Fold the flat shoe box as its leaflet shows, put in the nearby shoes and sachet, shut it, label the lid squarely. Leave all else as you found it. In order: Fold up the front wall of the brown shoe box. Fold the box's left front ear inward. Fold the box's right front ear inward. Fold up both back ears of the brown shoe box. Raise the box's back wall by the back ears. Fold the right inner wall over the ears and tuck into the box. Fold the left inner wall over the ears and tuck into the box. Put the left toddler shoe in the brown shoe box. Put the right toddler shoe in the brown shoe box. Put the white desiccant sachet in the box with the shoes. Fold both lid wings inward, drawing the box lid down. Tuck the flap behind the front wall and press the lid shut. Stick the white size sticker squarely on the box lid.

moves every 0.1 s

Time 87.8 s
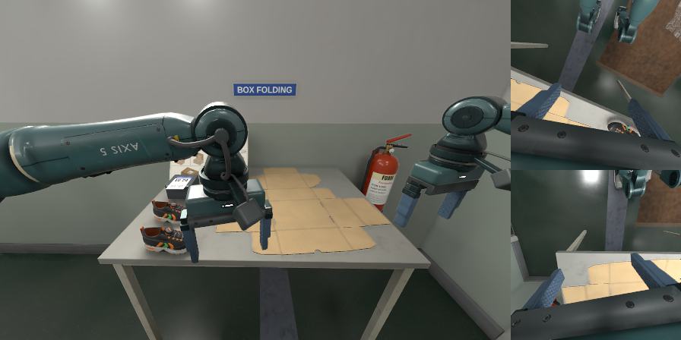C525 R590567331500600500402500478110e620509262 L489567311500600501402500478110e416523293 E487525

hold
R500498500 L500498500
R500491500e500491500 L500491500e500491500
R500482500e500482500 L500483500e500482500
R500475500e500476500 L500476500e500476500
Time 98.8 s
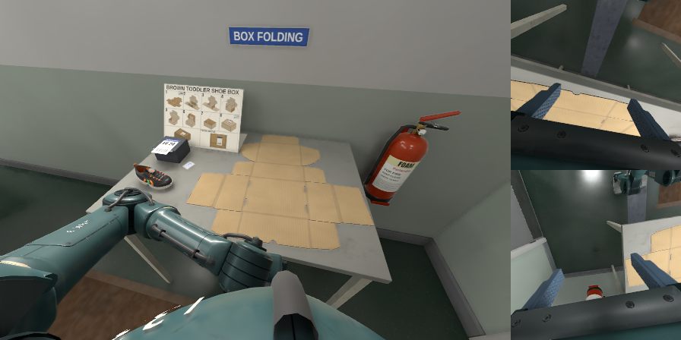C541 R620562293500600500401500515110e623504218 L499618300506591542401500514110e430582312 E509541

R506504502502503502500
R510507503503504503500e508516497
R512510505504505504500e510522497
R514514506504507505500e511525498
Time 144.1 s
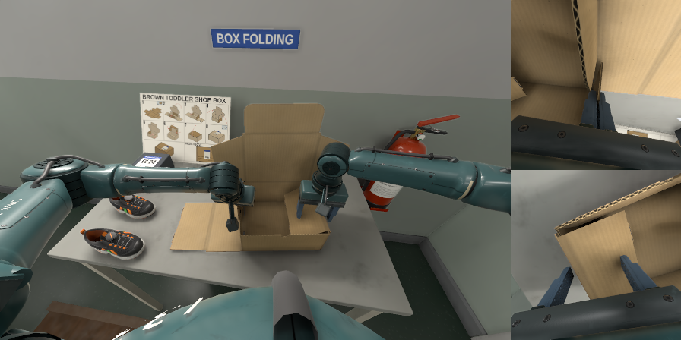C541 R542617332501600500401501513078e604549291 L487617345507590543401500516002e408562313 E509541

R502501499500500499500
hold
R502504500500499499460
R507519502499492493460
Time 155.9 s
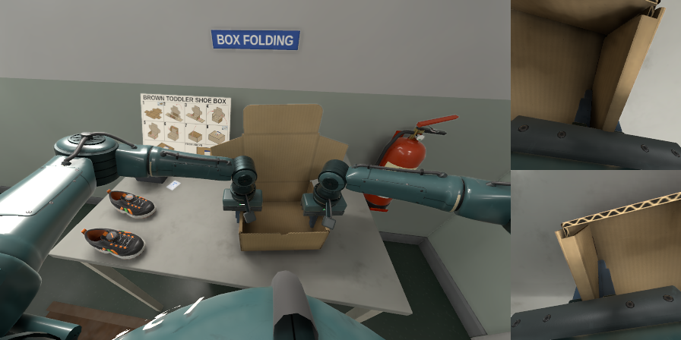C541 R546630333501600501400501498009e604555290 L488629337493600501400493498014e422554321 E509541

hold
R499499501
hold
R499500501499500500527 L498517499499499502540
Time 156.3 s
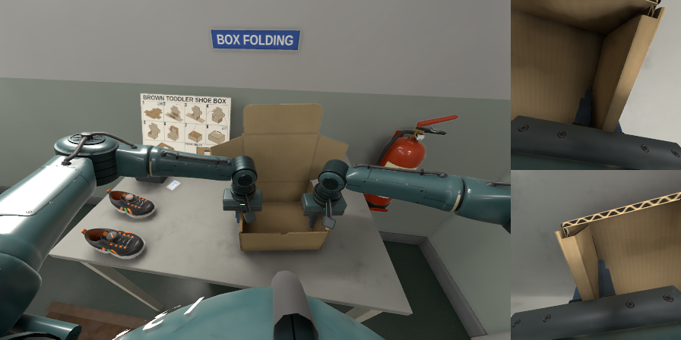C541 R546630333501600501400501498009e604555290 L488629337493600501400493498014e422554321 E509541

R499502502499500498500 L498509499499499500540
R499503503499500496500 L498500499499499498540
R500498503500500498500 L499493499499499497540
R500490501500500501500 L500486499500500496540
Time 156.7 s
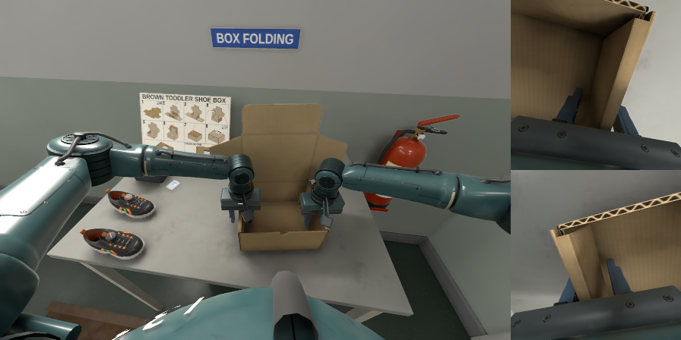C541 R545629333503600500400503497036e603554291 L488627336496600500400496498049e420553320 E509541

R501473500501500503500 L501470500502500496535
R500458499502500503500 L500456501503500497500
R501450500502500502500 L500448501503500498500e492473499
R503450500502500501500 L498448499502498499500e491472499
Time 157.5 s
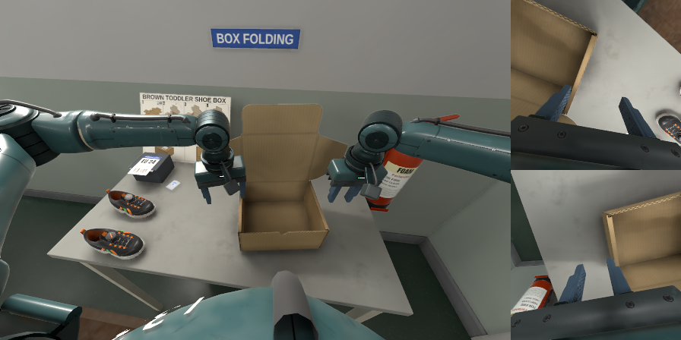C541 R555598332499600508400500497036e615540281 L479597333499600509402500479080e405538315 E509541

R547491496504500500500 L458500488503476502500
R541493497504500500500 L457501488503476502500e467497476
R526495498 L453502489502476501500
L449504489501477501500
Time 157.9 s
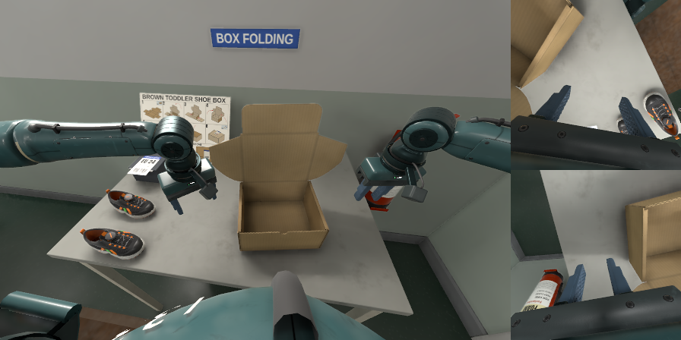C541 R572594331499599514400499497036e624538268 L457597328493599512417501444080e390537304 E509541

L447506489500479501500
L447507490500480501500
L447507489500480501500
L447507489500479501500
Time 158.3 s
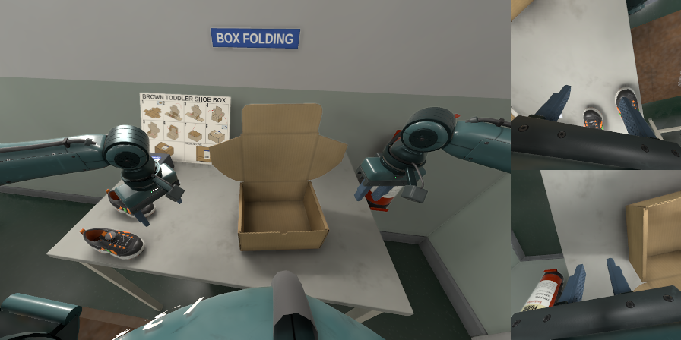C541 R572594331499599514400500497036e624538268 L436600323489599509438501422080e376540286 E509541

L447506490499480500500
L447506490499480500500
L446507490500480501500
L447507490500480501500
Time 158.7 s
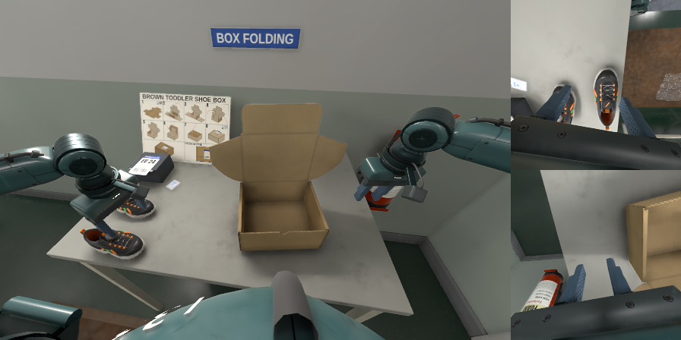C541 R572594331499599514400500497036e624538268 L416603320488599506460500408080e368542266 E509541

L447506489500480501500
L451505490500481500500
L468504494500488500500
L488502498
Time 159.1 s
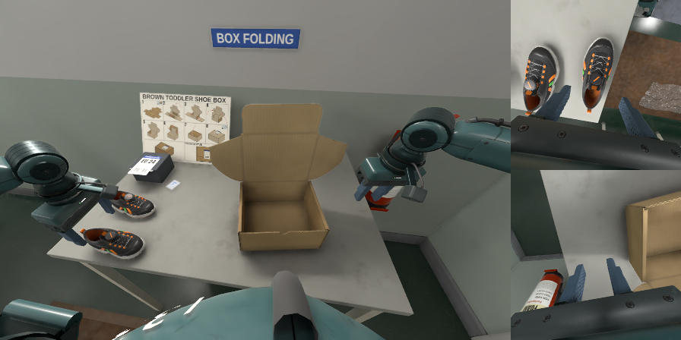C541 R572594331499599514400500497036e624538268 L397605316487599502484500401080e366543251 E509541

L499500500500499501500
L501500500
hold
L499503500
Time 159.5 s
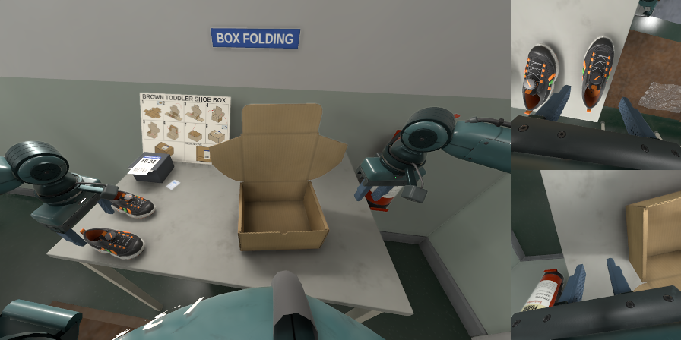C541 R572594331499599514400500497036e624538268 L397605316486599503485500401080e366543251 E509541

L489515503500501500500
L480529506
R500500500 L483539505
L493543502
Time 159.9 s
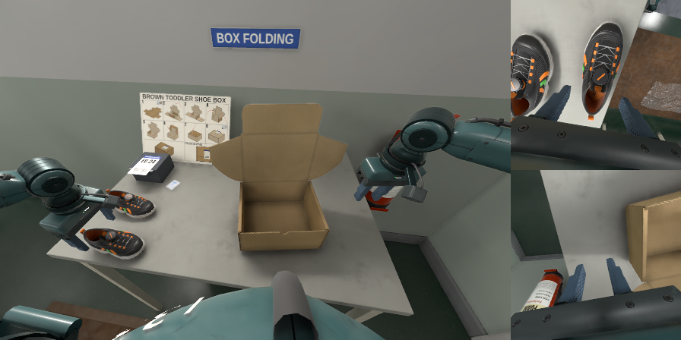C541 R572594331499599514400500497036e624538268 L392617318487599502484500401080e366542251 E509541

L499537500
L500527499
L500515500
hold
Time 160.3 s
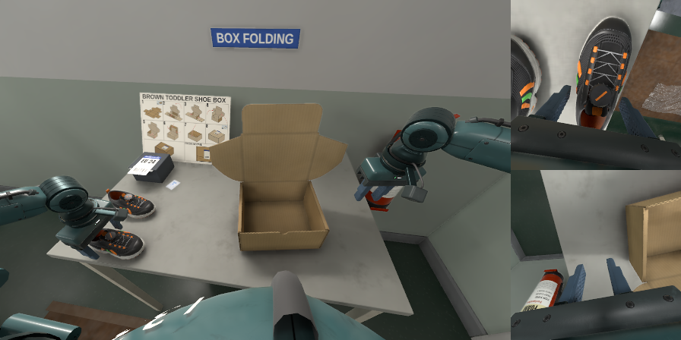C541 R572594331499599514400500497036e624538268 L392627318487599502484500401080e366543255 E509541

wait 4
L500499500
hold
hold
hold
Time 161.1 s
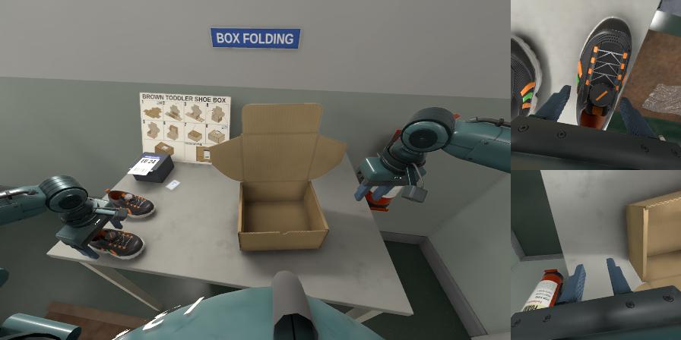C541 R572594331499599514400500497036e624538268 L392627318487599503484500401080e366543255 E509541

L500500500500500500469
hold
hold
hold
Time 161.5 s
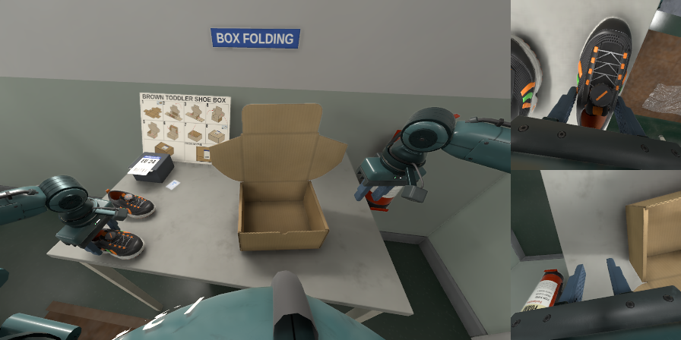C541 R572594331499599514400500497036e624538268 L392627318487599503484500401056e366543255 E509541

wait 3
L500500500500500500494
hold
hold
L500493500
L500481500
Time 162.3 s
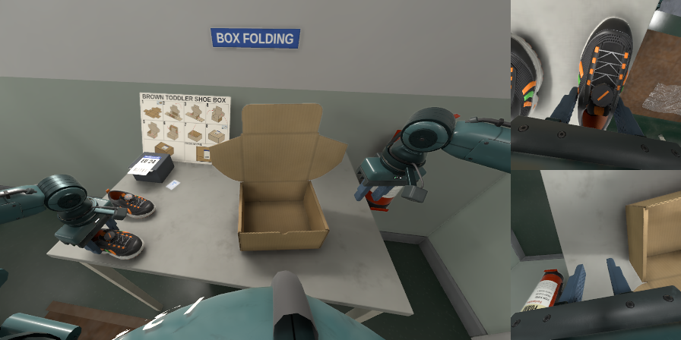C541 R572594331499599514400500497036e624538268 L392625318487599503484500401055e366543255 E509541

Re501500500 L500466501e499501488
L501454500e500502486
L506449501500502500500e500502492
L515451502499505500500
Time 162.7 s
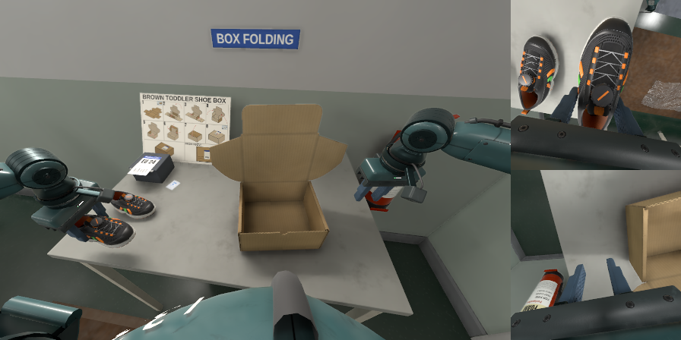C541 R572594331499599514400500497036e624538268 L393607318487599503482501402055e366543250 E509541

L529462505499510500500
L543478508500515500500
L552490509500518500500
L554497509500519500500
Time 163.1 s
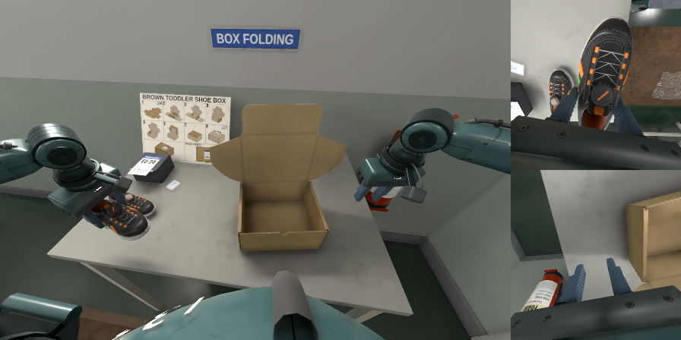C541 R572594331499599514400500497036e624538268 L411598321487599505461500408055e367542260 E509541

L555499509500519499500
L556499509500519499500
Re499500500 L555499508500519499500e520493549
L555499509500519500500
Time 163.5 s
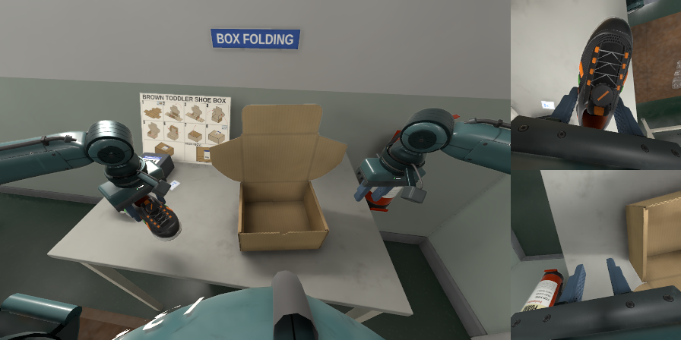C541 R572595331499599514400500497036e624539268 L434598324489599509437500422055e373541280 E509541

L555498509500519500500
L555499509500519499500
L555499509500518499500
L555499509500517499500e538494540
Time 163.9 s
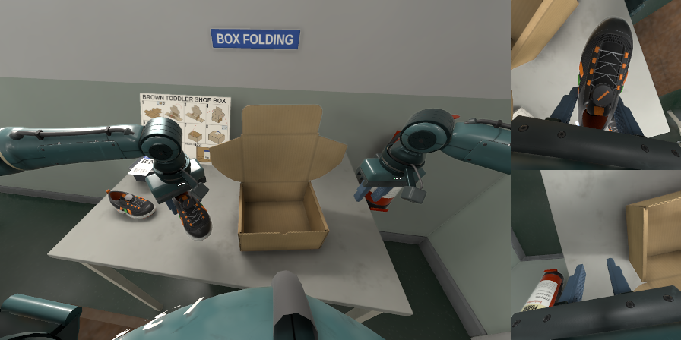C541 R572595331499599514400500497036e624539268 L457597328491599511419500442055e386539300 E509541

L555499509500516499500
L553500511500514499500
L553501511500513500500
L554500511500513500500
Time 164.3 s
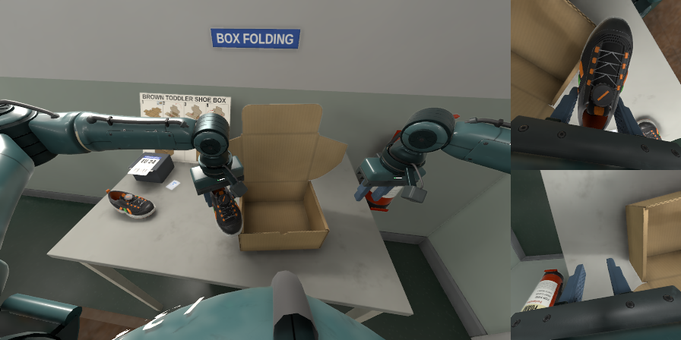C541 R572594331499599514400500497036e624538268 L479597333493599513409499459055e405538314 E509541

L555500511500512499500
L554501512500512499500e549500518
L553501512500512499500e549498514
L554500512501512499500
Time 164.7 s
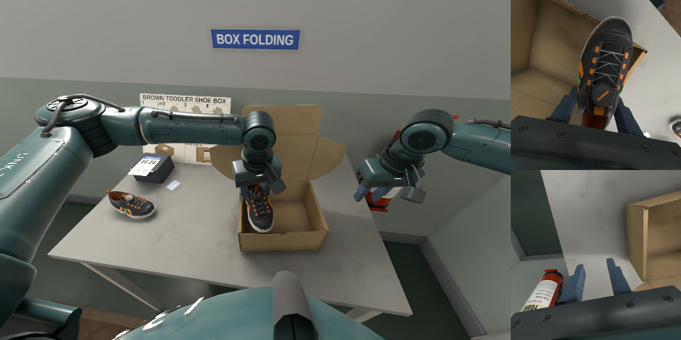C541 R572595331499599514400500497036e624538268 L501598337496599513403500476055e426538322 E509541

L554500511501512500500
L554500512500512500500
L549501511500511499500
L542501510500510499500
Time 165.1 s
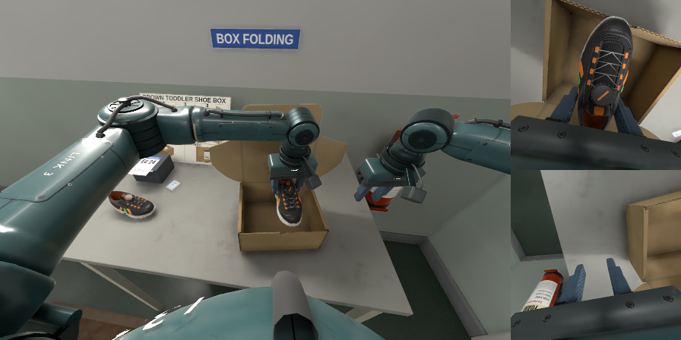C541 R572594331499599514400500497036e624539268 L521598341498599513400499490055e447539324 E509541

L529500507501507499500
L514499503
hold
L499500500500500500500
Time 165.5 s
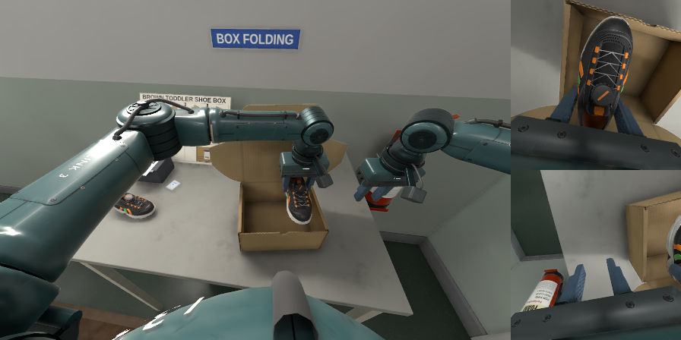C541 R572594331499599514400500497036e624539268 L529598343500599514400500497055e454540324 E509541

hold
L499508503
L498523507e501509500
L498538508e504516500
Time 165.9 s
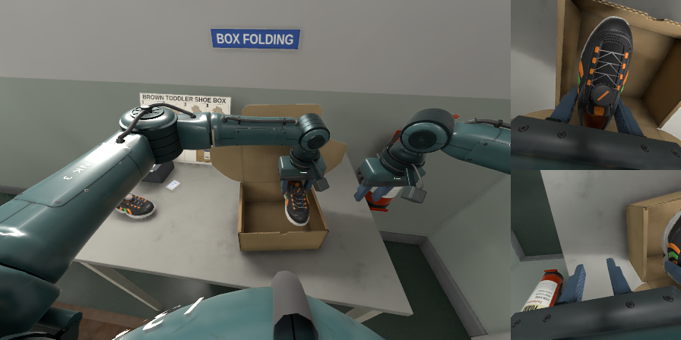C541 R572594331499599514400500497036e624538268 L528604345499599514400500497055e454542324 E509541

L499547505e505522499
L500548501500501500500
L500542499
L499534499
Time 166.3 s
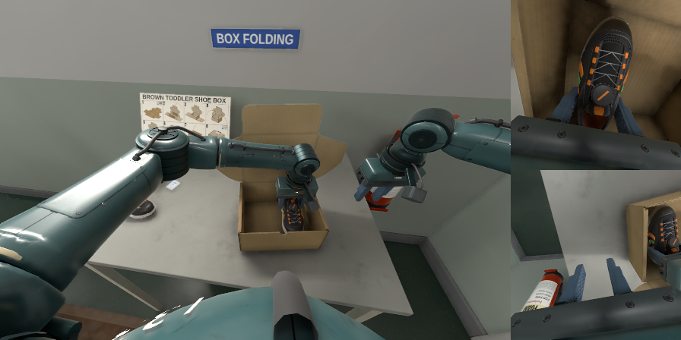C541 R572594331499599514400500497036e624538268 L528623346499599514400500497055e456551323 E509541

L500519500
L500509500
hold
hold
hold
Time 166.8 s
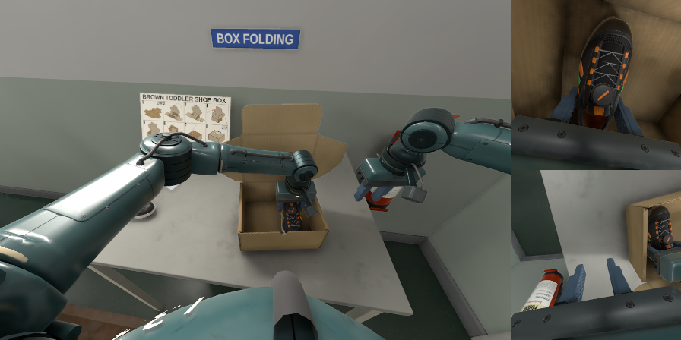C541 R572594331499599514400500497036e624538268 L528626346499599514400500498055e457554322 E509541

L500500500
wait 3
L500500500500500500512
hold
hold
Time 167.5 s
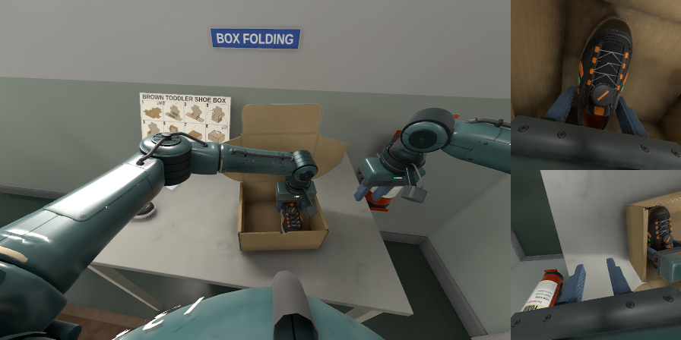C541 R572594331499599514400500497036e624538268 L528626346499599514400500498067e457554322 E509541

hold
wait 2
L500496500
L500485499
L500471498
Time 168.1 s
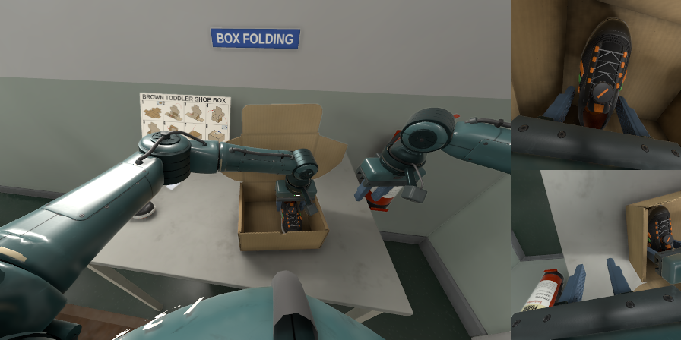C541 R572594331499599514400500497036e624538268 L528624345500599514400500498067e456553322 E509541

L500458498
L497450498500499500500
L489449497499497500500e486471504
L477458494499495500500
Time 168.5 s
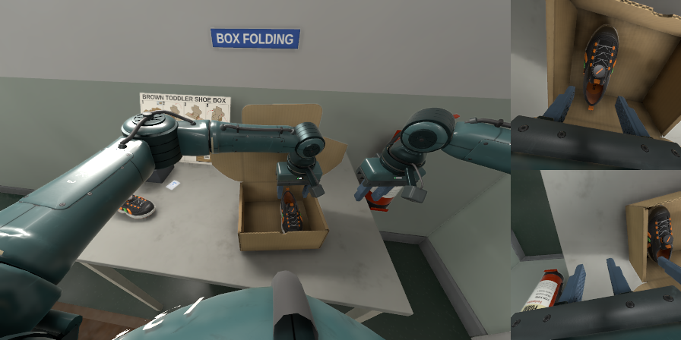C541 R572594331499599514400500497036e624539268 L526605344499599514400500496067e452543324 E509541

L462474492500492500500
L451488490500490500500
L447497489500489500500
L446500488499489500500e448495493
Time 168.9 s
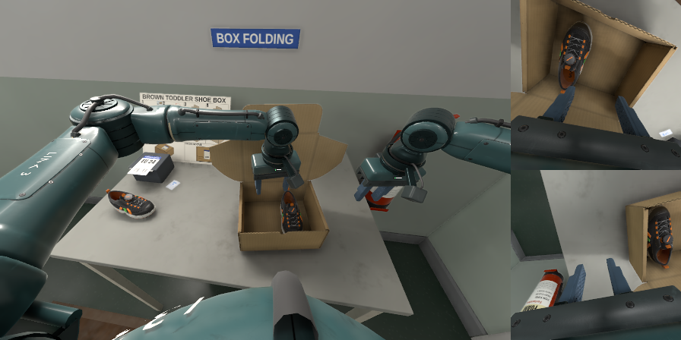C541 R572594331499599514400500497036e624538268 L508597340498599514401501483067e434539324 E509541

L446501488499489501500
L446500489499489501500
L445500489500489501500
L445501489500489501500
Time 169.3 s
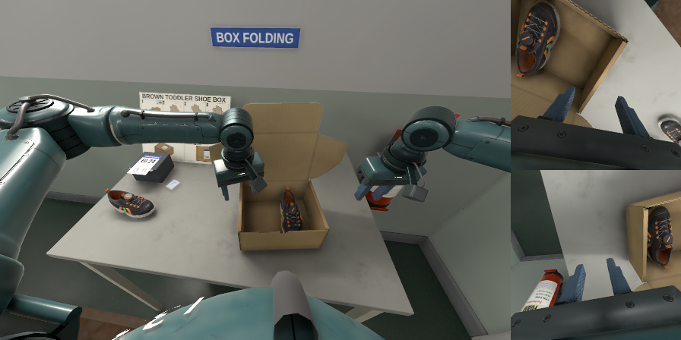C541 R572594331499599514400500497036e624538268 L485596336496599514405500468067e413537318 E509541

L446501490499489501500
L446501492499488500500e453500471
L446502496500487500500e456498468
L446503502500486501500
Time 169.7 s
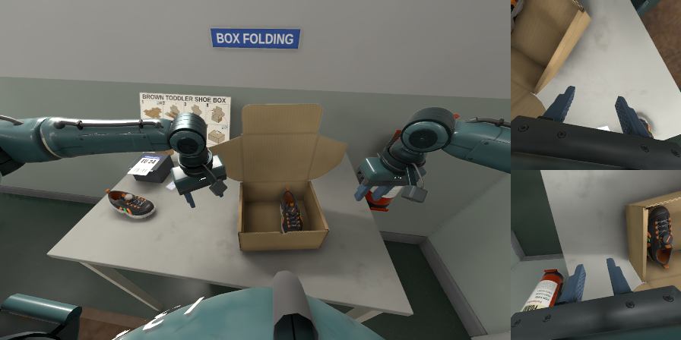C541 R572594331499599514400500497036e624538268 L463598332494599512412501452067e394538306 E509541

L446504508500485501500
L446505513500484501500
L446506515500484500500
L447506516500484500500
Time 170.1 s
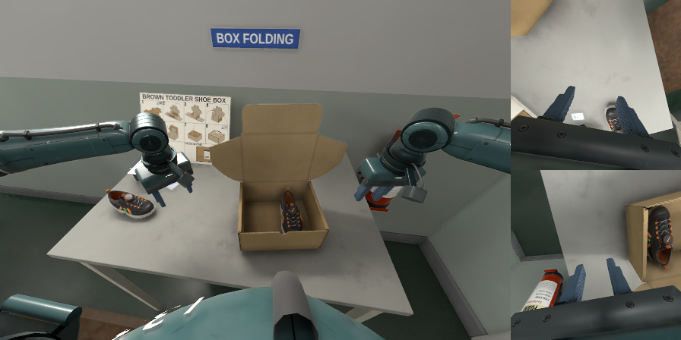C541 R572594331499599514400500497036e624538268 L443599336491599511423500436067e381540293 E509541

L447506516500484501500
L448505515500484501500
L448505515500484501500
L448506515500484500500e491500484
